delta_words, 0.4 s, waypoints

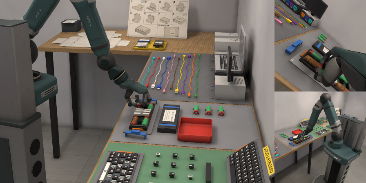R 5 655 1580, 5 100 7, 99 -4 -16, 4, tips 18 34 107, 18 62 108, 6 45 63. Base. Camera 681, 0 35 94, 100 0 0

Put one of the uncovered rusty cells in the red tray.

R down 2 tipaway 0 close 4t500499500i500501500m500500500 B500500500
